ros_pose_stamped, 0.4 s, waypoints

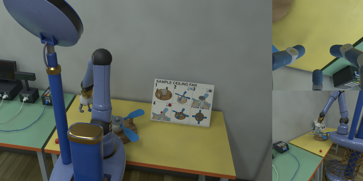R 386 197 170, 32 19 -93, -3 98 19, 45, tips 0 -31 146, 26 15 147, -26 15 146. Base. Camera -931 -302 1210, 83 11 -54, 16 -99 4
pose: {position: {x: 0.3864, y: 0.1966, z: 0.1703}, orientation: {x: 0.001, y: 0.982, z: 0.097, w: 0.162}}
gripper: {position: 0.0451}
thumb: {thumb_x: 0.0000, thumb_y: -0.0309, thumb_z: 0.1465}
index: {index_x: 0.0264, index_y: 0.0151, index_z: 0.1469}
middle: {middle_x: -0.0263, middle_y: 0.0151, middle_z: 0.1464}
base: {forward: 0.0000, left: 0.0000, turn_left: 0.000}

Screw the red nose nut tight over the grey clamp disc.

pose: {position: {x: 0.3335, y: 0.2683, z: 0.1655}, orientation: {x: -0.248, y: 0.950, z: 0.098, w: 0.165}}
gripper: {position: 0.0455}
thumb: {thumb_x: 0.0000, thumb_y: -0.0305, thumb_z: 0.1463}
index: {index_x: 0.0267, index_y: 0.0153, index_z: 0.1470}
middle: {middle_x: -0.0263, middle_y: 0.0149, middle_z: 0.1463}
base: {forward: 0.0001, left: -0.0001, turn_left: 0.000}
